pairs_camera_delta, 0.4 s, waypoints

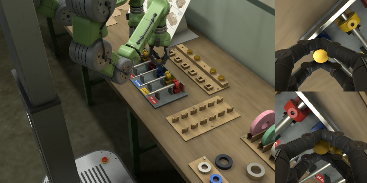R 93 -132 1553, 4 76 65, 98 9 -17, 0, tips 19 -4 147, 18 6 147, -18 6 145, -18 -5 146. L 2 -239 1684, 4 76 65, -28 63 -72, 0, tips 19 4 146, 18 -6 146, -18 -5 146, -18 5 146. Base. Camera 1001, -4 -76 -65

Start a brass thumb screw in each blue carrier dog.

R: position x=+0 y=+0 z=+1 rotation rx=-0.1 ry=+0.0 rz=+0.0 grip=+8 thumb thumb_x=+0 thumb_y=-8 thumb_z=+0 index index_x=+0 index_y=+6 index_z=+0 middle middle_x=+0 middle_y=+6 middle_z=+1 ring ring_x=+0 ring_y=-8 ring_z=+1 | L: position x=+0 y=+0 z=+1 rotation rx=-0.1 ry=-0.1 rz=-0.1 grip=+8 thumb thumb_x=+0 thumb_y=+8 thumb_z=+0 index index_x=+0 index_y=-6 index_z=+0 middle middle_x=+0 middle_y=-7 middle_z=+0 ring ring_x=+0 ring_y=+6 ring_z=+0 | base forward=+0 left=+0 turn_left=+0.0
